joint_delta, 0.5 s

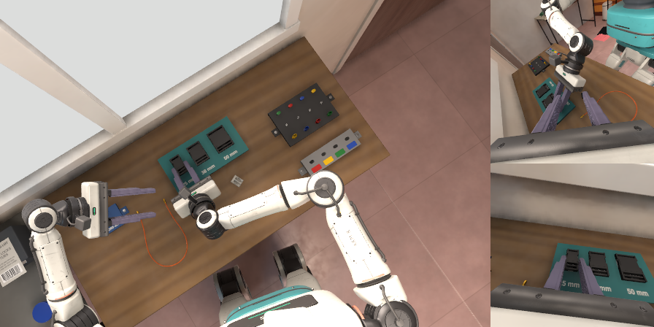R joints 83 0 -103 89 -149 72 93, 566 118 808, 75 18 -64, 23 -97 -1, 32. L joints 58 46 -31 80 111 -103 99, 482 207 946, -13 -75 -64, -92 33 -21, 53. Torso joints 260. Base. Camera 356 -19 1902, 14 -5 -99, -34 -94 0

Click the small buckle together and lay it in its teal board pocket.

R498493493497489508504513 L500500500500500500500500 B500500500
